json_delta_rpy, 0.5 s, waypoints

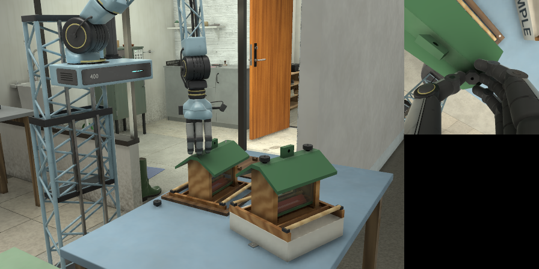R 546 95 202, 1 0 -100, 72 -69 1, 22, tips 0 -23 176, 30 13 176, 0 23 178, -30 13 176. Base. Camera 1483 -933 609, -64 72 -25, 75 66 -3

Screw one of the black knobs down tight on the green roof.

{"arm": {"position": {"x": 1.3, "y": 1.0, "z": -3.0}, "rotation": {"roll": -0.2, "pitch": -0.1, "yaw": -62.3}, "grip": 0.05, "thumb": {"thumb_x": 0.0, "thumb_y": 10.1, "thumb_z": -3.1}, "index": {"index_x": 0.0, "index_y": 0.3, "index_z": -0.3}, "middle": {"middle_x": 0.0, "middle_y": -13.2, "middle_z": -3.4}, "ring": {"ring_x": 0.0, "ring_y": 0.1, "ring_z": 0.1}}, "base": {"forward": 0.1, "left": 0.0, "turn_left": 0.0}}
